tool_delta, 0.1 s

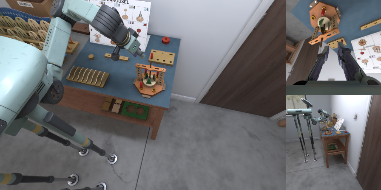R -15 464 492, 37 85 38, -72 0 69, 26. Base. Camera 1541, 0 86 51, 100 0 0

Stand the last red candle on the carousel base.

R478518547500499500500 B500500500
